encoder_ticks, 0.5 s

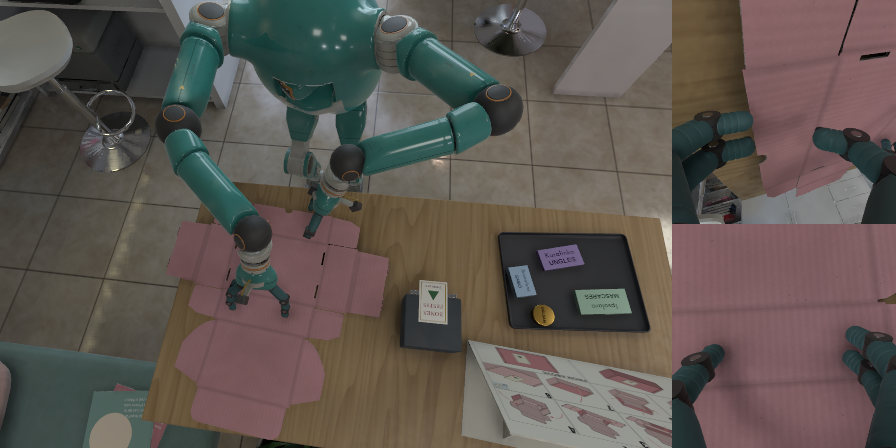R joints 127 27 -87 52 -103 72 -31, 734 0 21, 47 -6 -88, -4 -100 4, 106, tips 0 -62 145, 12 61 147, -12 61 146. L joints 128 74 -89 119 -84 55 68, 510 82 41, 23 -38 -90, 96 -4 26, 45, tips 0 31 130, 12 -32 131, -12 -31 130. Torso joints 327. Base. Camera 832 247 891, -35 -11 -93, -17 98 -5
3491,2359,1054,2645,878,2864,1690,106,0,-62,145,12,61,147,-12,61,146,3501,2892,1032,3399,1091,2669,2822,45,0,31,130,12,-32,131,-12,-31,130,327,0,0,2048

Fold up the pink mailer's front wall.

3486,2334,1043,2613,877,2873,1676,107,0,-63,146,12,61,147,-12,61,147,3548,2891,1043,3354,1160,2706,2776,41,0,31,130,12,-24,128,-12,-31,130,327,0,0,2048
